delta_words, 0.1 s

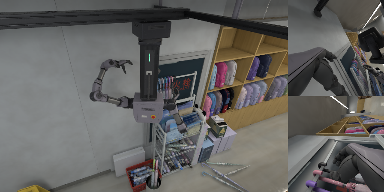R 396 1045 1759, -28 -64 71, 93 0 37, 25, tips 15 26 125, 22 66 125, 5 67 125, -13 67 122, -32 68 110. L -152 654 1508, 49 81 31, -50 56 -67, 96, tips 15 12 123, 26 -105 124, 5 -106 125, -16 -106 122, -40 -102 103. Base. Camera 2579, 0 55 84, 100 -1 0

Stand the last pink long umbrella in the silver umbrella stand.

R left 6 up 30 away 15 tipaway 0 close 1i500501500m500500500r500500500l500500500 L right 0 B500500500
